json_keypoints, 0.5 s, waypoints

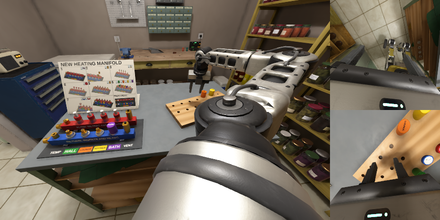R 197 -682 110, 7 -20 -98, -95 -32 0, 47. L 305 264 318, 0 0 -100, 0 -100 0, 110. Base. Head -62 38. Camera 80 -76 428, 37 -69 -62, -88 -47 0
{"right": {"points": [188.5, -657.8, 227.5, 228.8, -671.5, 110.4, 165.4, -692.7, 110.1]}, "left": {"points": [305.2, 264.4, 438.3, 305.3, 199.4, 318.3, 305.3, 329.4, 318.2]}, "base": [0.0, 0.0, 0.000], "head": [-1.081, 0.669]}

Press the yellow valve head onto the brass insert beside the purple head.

{"right": {"points": [119.4, -798.0, 205.5, 144.1, -839.9, 90.8, 78.8, -825.9, 91.1]}, "left": {"points": [305.4, 264.3, 438.2, 305.4, 199.3, 318.2, 305.4, 329.3, 318.2]}}
